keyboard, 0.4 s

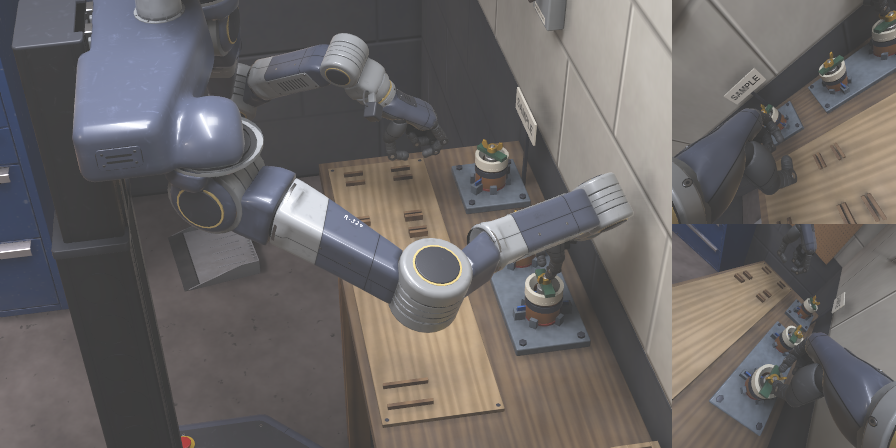R 274 1186 1289, 0 100 0, -26 0 96, 6, tips 15 31 124, 16 60 125, 7 43 73, -10 40 66, -21 39 59. L 85 1178 1566, 0 100 -1, -99 0 -16, 12, tips 18 -28 106, 18 -66 108, 6 -43 74, -10 -40 66, -21 -39 59. Base. Camera 1299, -3 64 76, 100 5 0

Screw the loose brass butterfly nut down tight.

R> f11 s1 z4 middle 0 -1 0 ring 1 0 1 little 0 0 1 L> x1
